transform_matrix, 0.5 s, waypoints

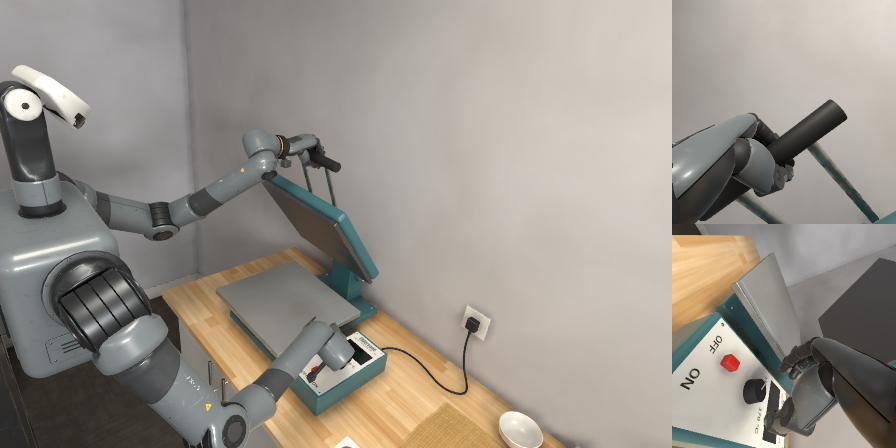R 653 -162 139, 56 3 -83, 21 96 17, 58, tips 17 9 123, 27 84 125, 6 84 125, -16 84 121. L 771 120 606, 66 0 -75, -75 0 -66, 0, tips 17 -40 121, 24 -50 123, 6 -48 120, -12 -45 119. Camera -26 -793 1032, 62 63 -46, 75 -66 10
right matrix: -0.800 0.215 0.560 0.653 0.275 0.961 0.025 -0.162 -0.533 0.175 -0.828 0.139; gripper: 0.058; thumb: 0.017 0.009 0.123; index: 0.027 0.084 0.125; middle: 0.006 0.084 0.125; ring: -0.016 0.084 0.121
left matrix: 0.001 -0.752 0.659 0.771 -1.000 -0.004 -0.003 0.120 0.005 -0.659 -0.752 0.606; gripper: 0.000; thumb: 0.017 -0.040 0.121; index: 0.024 -0.050 0.123; middle: 0.006 -0.048 0.120; ring: -0.012 -0.045 0.119

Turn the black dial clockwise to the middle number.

right matrix: -0.785 0.188 0.591 0.656 0.223 0.975 -0.014 -0.157 -0.578 0.121 -0.807 0.126; gripper: 0.057; thumb: 0.017 0.010 0.123
left matrix: -0.007 -0.733 0.680 0.781 -1.000 0.001 -0.008 0.120 0.005 -0.680 -0.733 0.619; thumb: 0.022 -0.071 0.105; index: 0.023 -0.031 0.113; middle: 0.006 -0.045 0.119; ring: -0.013 -0.043 0.118
